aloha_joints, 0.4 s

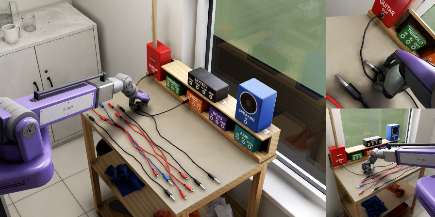R joints -36 76 74 -4 -43 11, 560 381 839, -8 -1 -100, 88 47 -8, 0, tips 17 36 105, 19 57 103, 7 32 70, -8 29 64, -17 31 56. Torso joints 683. Base. Camera 227 -1182 2053, 22 76 -61, 96 -28 0
[-0.627, 1.324, 0.074, -0.070, -0.757, 0.191, 0.00, 0.017, 0.036, 0.105, 0.019, 0.057, 0.103, 0.007, 0.032, 0.070, -0.008, 0.029, 0.064, -0.017, 0.031, 0.056, 0.683, 0.000, 0.000, 0.000]

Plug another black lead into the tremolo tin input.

[-0.627, 1.325, 0.074, -0.070, -0.759, 0.191, 0.00, 0.021, 0.059, 0.087, 0.024, 0.037, 0.087, 0.007, 0.032, 0.070, -0.008, 0.029, 0.062, -0.017, 0.031, 0.057, 0.682, 0.000, 0.000, 0.000]
